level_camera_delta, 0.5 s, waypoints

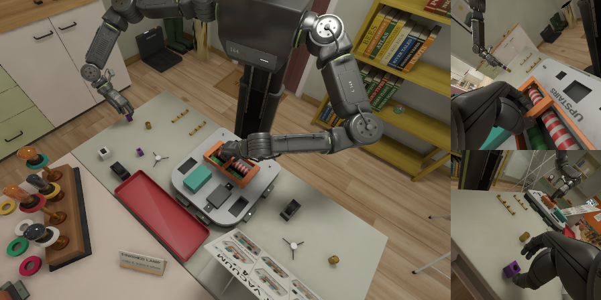R -411 755 726, 0 100 0, 87 0 -49, 34, tips 13 16 105, 20 63 105, 5 63 106, -8 34 55, -18 33 50. L 53 710 460, -2 100 -3, 77 0 -64, 9, tips 13 -28 104, 19 -50 105, 5 -50 105, -9 -35 47, -18 -35 43. Base. Camera 813, 3 82 57, 100 -4 0

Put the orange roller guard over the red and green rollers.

R500503500500500500502t500499500i500501500m500501500r500500500l500500500 L495503496503500500491t502485495i499509497m499508496r500500500l500500500 B500500500
